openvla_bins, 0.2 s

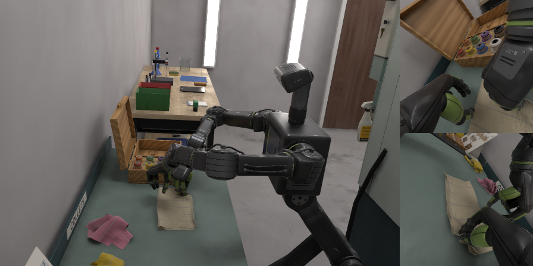R -71 254 1533, -7 93 35, -53 26 -81, 0, tips 14 41 125, 25 47 124, 6 53 126, -10 40 59, -21 40 54. L -163 224 1466, -7 93 35, 75 28 -60, 32, tips 15 -23 124, 24 -70 126, 7 -70 125, -10 -40 66, -21 -40 60. Base. Camera 792, 7 -94 -35

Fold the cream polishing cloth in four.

127 128 127 128 128 128 0 128 128 128 128 129 129 128 128 128 128 129 127 128 129 127 128 128 128 128 128 128 85 128 128 128 128 128 128 128 128 128 128 128 128 128 128 128 128 128 128
